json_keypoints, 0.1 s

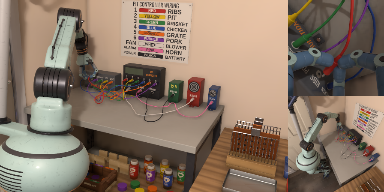R 568 262 75, 14 -17 -98, -43 88 -21, 6, tips 0 -12 132, 8 7 131, -5 9 131. Base. Camera -884 -747 529, 87 39 -30, 42 -91 4
{"arm": {"points": [551.3, 281.8, 192.4, 573.8, 250.5, 78.0, 562.7, 273.4, 72.5], "thumb": [0.0, -12.5, 131.6], "index": [7.6, 7.0, 130.5], "middle": [-5.3, 8.8, 131.3]}, "base": [0.0, 0.0, 0.000]}

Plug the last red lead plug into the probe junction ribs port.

{"arm": {"points": [559.5, 286.3, 173.5, 581.7, 258.2, 58.5, 573.3, 275.9, 54.3], "thumb": [0.0, -2.2, 125.4], "index": [-0.9, -0.4, 122.1], "middle": [3.1, -1.6, 121.8]}, "base": [-0.1, -0.2, 0.000]}
